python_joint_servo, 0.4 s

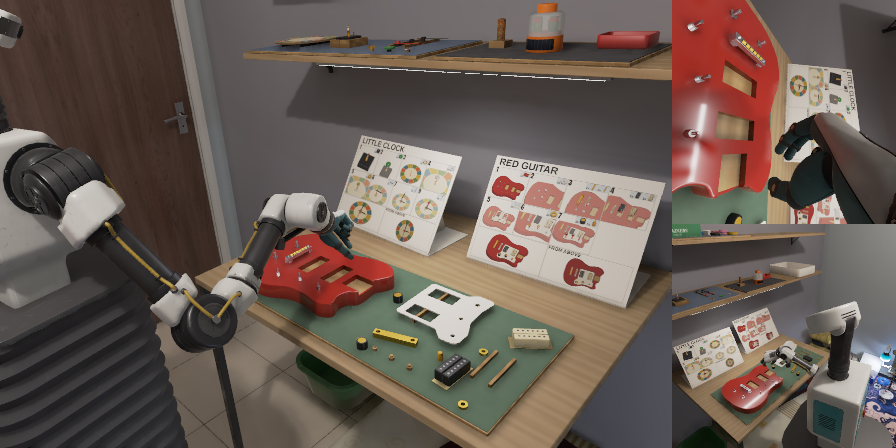R joints 13 32 109 35 -65 -45, 552 -353 922, 42 -36 -83, 70 71 5, 29, tips 15 25 124, 24 68 125, 7 69 125, -10 40 66, -21 39 59. Torso joints 348. Base. Camera -356 -1018 1504, 72 55 -41, 58 -81 -8
arm.servo_j([0.225, 0.560, 1.900, 0.618, -1.140, -0.778])
arm.gripper.move(0.029)
arm.move_thumb(0.015, 0.025, 0.124)
arm.move_index(0.024, 0.068, 0.125)
arm.move_middle(0.007, 0.069, 0.125)
arm.move_ring(-0.010, 0.040, 0.066)
arm.move_little(-0.021, 0.039, 0.059)
torso.move(0.348)
base.move(0.000, 0.000, 0.000)

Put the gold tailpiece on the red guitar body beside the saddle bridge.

arm.servo_j([-0.023, 0.939, 1.884, 0.639, -0.855, -0.260])
arm.move_ring(-0.010, 0.040, 0.065)
